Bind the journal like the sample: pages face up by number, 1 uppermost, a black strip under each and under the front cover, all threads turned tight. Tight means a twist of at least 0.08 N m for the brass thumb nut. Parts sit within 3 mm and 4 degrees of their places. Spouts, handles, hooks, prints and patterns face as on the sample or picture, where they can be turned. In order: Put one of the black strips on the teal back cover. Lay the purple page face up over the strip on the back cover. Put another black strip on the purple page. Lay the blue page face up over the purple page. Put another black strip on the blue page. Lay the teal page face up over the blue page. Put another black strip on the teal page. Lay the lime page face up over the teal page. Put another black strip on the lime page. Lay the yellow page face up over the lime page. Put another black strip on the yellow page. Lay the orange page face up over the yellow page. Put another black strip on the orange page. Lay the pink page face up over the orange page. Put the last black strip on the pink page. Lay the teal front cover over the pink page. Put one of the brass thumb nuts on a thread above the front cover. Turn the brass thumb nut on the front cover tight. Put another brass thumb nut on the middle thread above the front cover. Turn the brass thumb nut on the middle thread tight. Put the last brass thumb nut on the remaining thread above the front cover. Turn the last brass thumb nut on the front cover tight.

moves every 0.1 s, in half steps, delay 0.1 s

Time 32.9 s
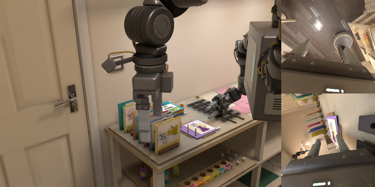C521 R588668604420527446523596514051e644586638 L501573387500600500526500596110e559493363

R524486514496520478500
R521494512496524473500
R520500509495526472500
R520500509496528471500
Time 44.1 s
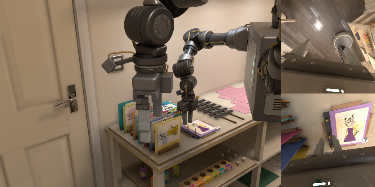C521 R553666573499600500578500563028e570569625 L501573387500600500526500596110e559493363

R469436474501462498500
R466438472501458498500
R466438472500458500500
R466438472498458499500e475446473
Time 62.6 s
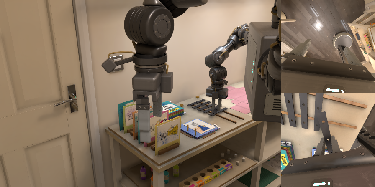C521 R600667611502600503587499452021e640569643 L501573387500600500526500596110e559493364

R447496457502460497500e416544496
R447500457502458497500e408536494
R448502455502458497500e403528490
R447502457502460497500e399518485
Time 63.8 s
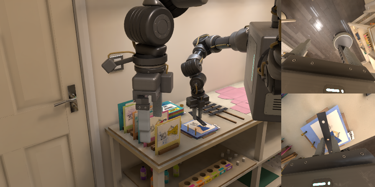C521 R567667585503600509593494536021e583577631 L501573387500600500526500596110e559493363

R461500469501470498500e438476463
R474500478500480500500e460484473
R486500488500490500500e477488484
R496500495500496500500e487490491
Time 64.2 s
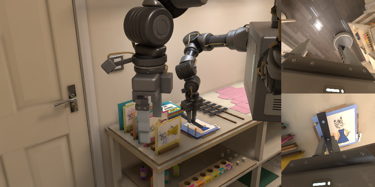C521 R559667578502599511583492555021e569572623 L501573387500600500526500596110e559493363

Re495494497
R500500500
hold
hold
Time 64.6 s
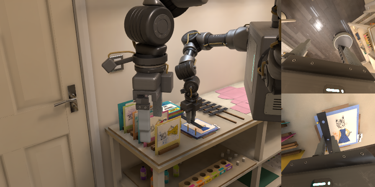C521 R559667578502599511582492557021e567571622 L501573387500600500526500596110e559493363

R493500496e490492493
R488500489e480486487
R483500486e476488482
R481502485e476488482
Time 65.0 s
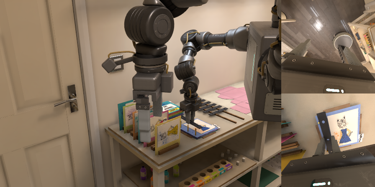C521 R557668577502599511582492557021e565570621 L501573387500600500526500596110e559493363

R487502491
R493502496
R500506500
R502510501
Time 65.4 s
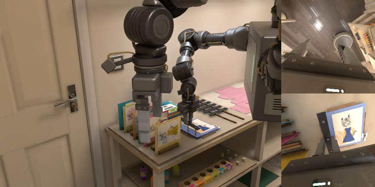C521 R555668575502599511582492557021e562568618 L501573387500600500526500596110e559493363

R502516501
R500520500497500501500
R500528500493500500500e523528516
R500534500489500502500e537534527
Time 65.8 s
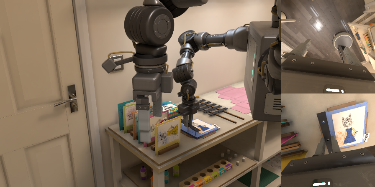C521 R555671575502599511582492557021e563571618 L501573387500600500526500596110e559493363

R500536500485500504500
R499532502485500504500
R499522502
R500510500
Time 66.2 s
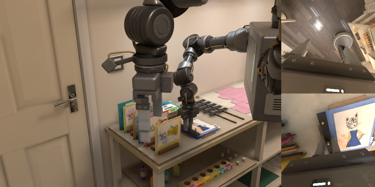C521 R555678575500600502582499557021e571577623 L501573387500600500526500596110e559493363

hold
hold
R500500500498500499500
hold
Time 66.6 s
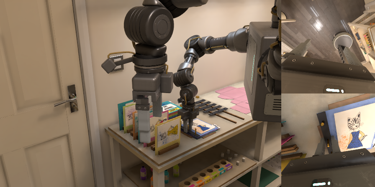C521 R555679575500600501582500557021e572578624 L501573387500600500526500596110e559493363

hold
R501498498500500500510
R501498498500500500507
hold
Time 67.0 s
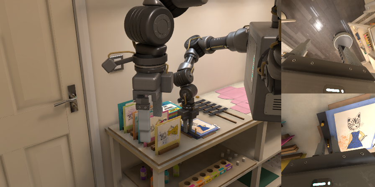C521 R555679575500600500582500557021e572578624 L501573387500600500526500596110e559493363

hold
hold
R500490500
R500474500
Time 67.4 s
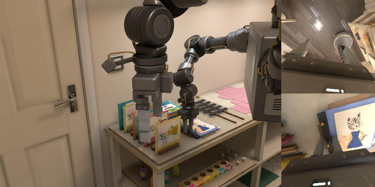C521 R555679575500600500582500557028e572578624 L501573387500600500526500596110e559493363

R496452499500496500500
R491434499500492500500
R482428495500482500500
R471430493500472500500
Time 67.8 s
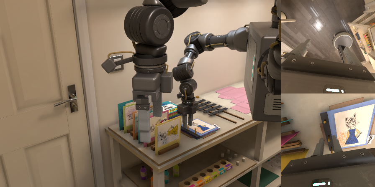C521 R554670575500600500581500559028e572572625 L501573387500600500526500596110e559493363

R461434490501464498500e471444483
R456438490501462498500e470444480
R455438489500460500500
R455438489500458500500
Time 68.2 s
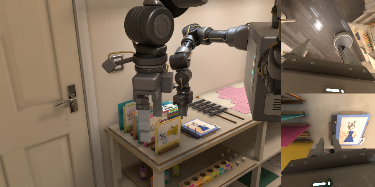C521 R547657573500600500565500576028e567561623 L501573387500600500526500596110e559493363

R455436489500458500500
R457438488500460500500e480438477
R455440489500460500500e481430475
R455444489500458500500e481438471
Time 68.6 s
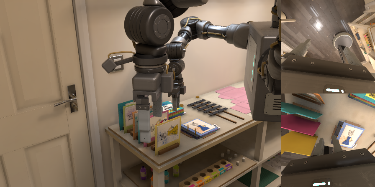C521 R537644570500600500540500592028e563550619 L501573387500600500526500596110e559493363

R453456488500458500500
R453468488500460500500
R450482488500460500500
R448492487500460500500
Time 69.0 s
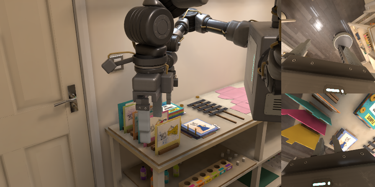C521 R528634568500600500511500599028e559540614 L501573387500600500526500596110e559493363

R448498487500460500500
R448498487499460502500
R448498487499458502500
R448498487500458500500
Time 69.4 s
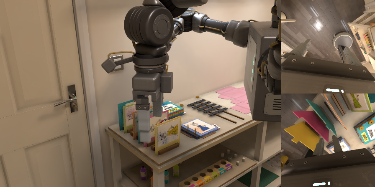C521 R517633565500600500483500598028e554539607 L501573387500600500526500596110e559493363

R450500488500460500500
R450502488500462500500
R458508491499466502500
R465512491501472503500
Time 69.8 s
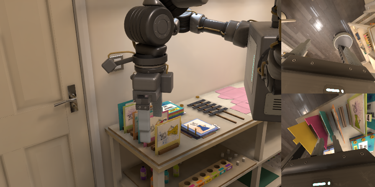C521 R507633563501600500455501589028e549539600 L501573387500600500526500596110e559493363

R479518495502482501500
R489518498500492500500
R498514499
hold
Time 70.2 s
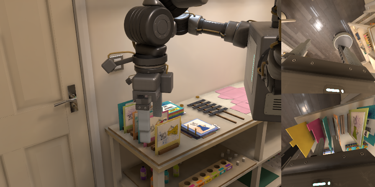C521 R501636561500600500443500582028e545541595 L501573387500600500526500596110e559493363

R500502500
hold
hold
hold
R502508501
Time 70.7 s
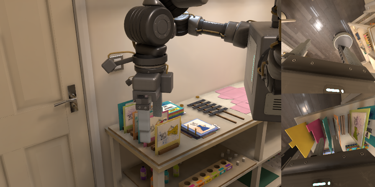C521 R501637561500600500443500582028e545542595 L501573387500600500526500596110e559493363

R502520501
R502538501
R501552498
R501554498
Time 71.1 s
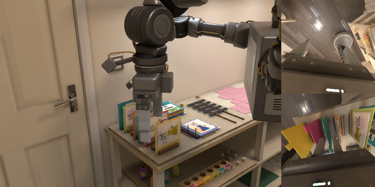C521 R502643561500600500443500582028e545544595 L501573387500600500526500596110e559493363

R500542500
R500524500
R502510501
hold
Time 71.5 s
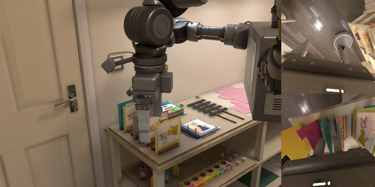C521 R502650561500600500443500582028e544551594 L501573387500600500526500596110e559493363

hold
R500500500500500500472
hold
hold
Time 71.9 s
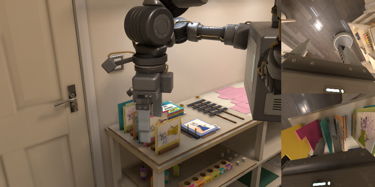C521 R502650561500600500443500582024e544551595 L501573387500600500526500596110e559493363

hold
hold
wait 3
R500490500
R500476500
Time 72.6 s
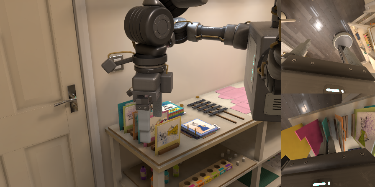C521 R502650561500600500443500582004e544551594 L501573387500600500526500596110e559493363

R500454500
R502438501
R507426504
R518424510
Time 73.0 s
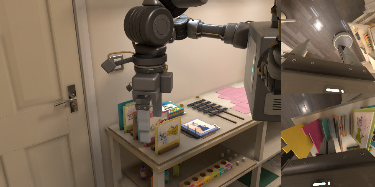C521 R502642561500600500443500582004e545545596 L501573387500600500526500596110e559493363

R538428526
R557438541
R577454554
R588472562
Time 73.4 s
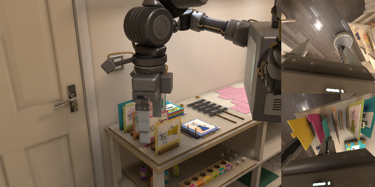C521 R508628566500600500443500582004e552535603 L501573387500600500526500596110e559493363

R595488566
R595498566e583494577
R591502561497502501500e588500574
R584506551493506500500e590510570
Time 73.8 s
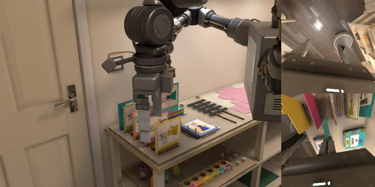C521 R527624579500600500443500582004e568533619 L501573387500600500526500596110e559493363

R571508538486510503500e590522563
R558514525479516503500
R547516512472520505500
R542518506469524506500
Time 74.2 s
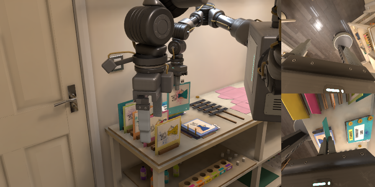C521 R542626587497600490449507586004e586537633 L501573387500600500526500596110e559493363

R539518502468524508500
R539516502468526508500
R538516504468526508500
R538514504468524508500
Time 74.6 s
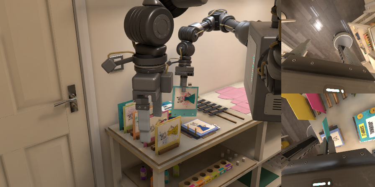C521 R550629588489595470463524590004e607547642 L501573387500600500526500596110e559493363

R538516504468524508500
R535516505468524508500
R535514505468524508500
R537514506468524508500
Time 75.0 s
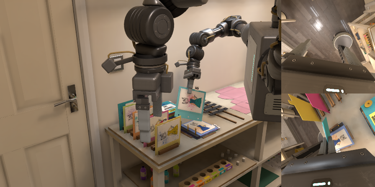C521 R558633589477585452477543587004e629556645 L501573387500600500526500596110e559493363

R537516506467526507500
R534516506468526508500
R530518506468524508500
R525524505468524508500
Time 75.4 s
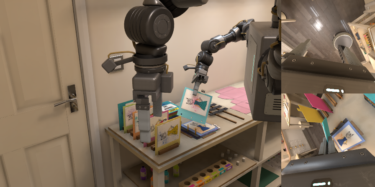C521 R565636590463571440490561578004e648561642 L501573387500600500526500596110e559493363

R518528505468524508500
R514532504468526508500e510496499
R513532506468526508500e492496504
R513534506468524508500e477502509
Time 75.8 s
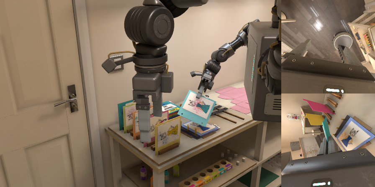C521 R570641591449554433498577564004e656562640 L501573387500600500526500596110e559493363

R513532506468524508500
R512532508468526508500
R512532508468526508500e448542506
R512532508467526509500e447564503
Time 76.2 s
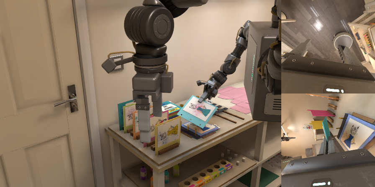C521 R572648593435536433504589545004e649564642 L501573387500600500526500596110e559493363

R512532508468526508500e457580495
R510530509470524509500e467588488
R510530507478518507500e480580484
R507530504484514506500e491570482
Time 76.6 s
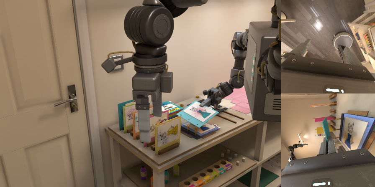C521 R575655595422518440505597523004e640579641 L501573387500600500526500596110e559493363

R501528503e496550485
R500524500496504502500e501534488
R498514499e499516494
R500508500
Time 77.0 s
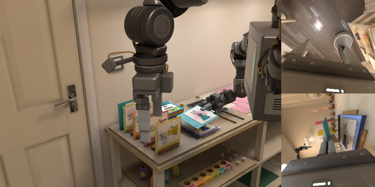C521 R576661595418512443504599515004e639590638 L501573387500600500526500596110e559493363

R499502502
hold
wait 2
R498502499
R499504497
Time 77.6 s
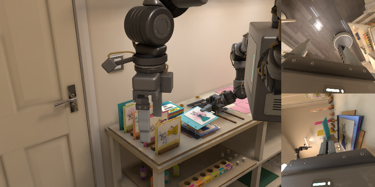C521 R576662595418512444504599515004e639591638 L501573387500600500526500596110e559493363

R499506497
R500508500
R500510500
R500512500
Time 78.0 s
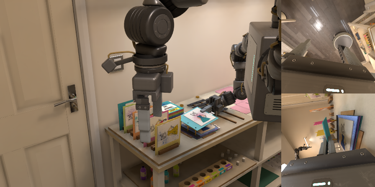C521 R576663595418512444504599515004e639592637 L501573387500600500526500596110e559493363

R500516500498500499500
R500520500496500495500
R498522499496502488500
R498524499497502483500
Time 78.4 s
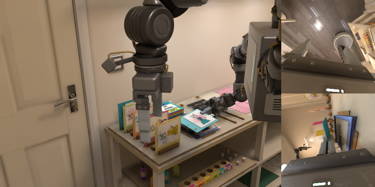C521 R576667595418512443505599514004e638595636 L501573387500600500526500596110e559493363

R497520501498502484500
R497516501498500489500
R499508502497500493500
R500504500499500497500
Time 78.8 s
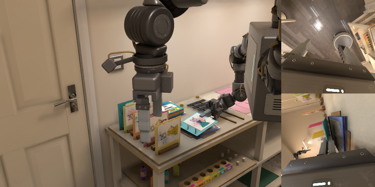C521 R576671595419519444515598512004e637594637 L501573387500600500526500596110e559493363

hold
hold
R501500498500500500531
hold
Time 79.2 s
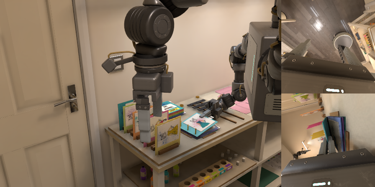C521 R576671595420520444516598512004e637594637 L501573387500600500526500596110e559493363

hold
R500498500
hold
hold
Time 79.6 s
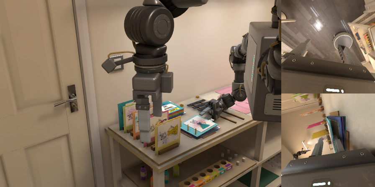C521 R576671595420520444516598512035e637594637 L501573387500600500526500596110e559493363

hold
R505500503
R512500508
R523500516
R532500524
